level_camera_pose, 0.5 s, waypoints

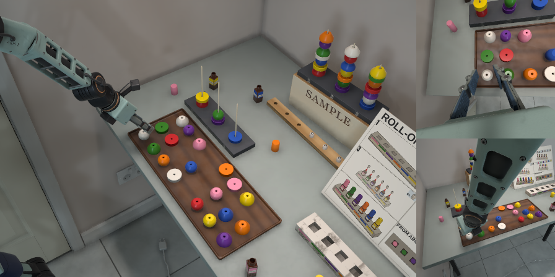R -209 1022 971, 35 87 35, 71 0 -70, 44. Camera 1091, 0 75 66, 100 1 0
R448755493535587535571500430044

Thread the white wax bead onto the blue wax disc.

R447764493535587535571499430044
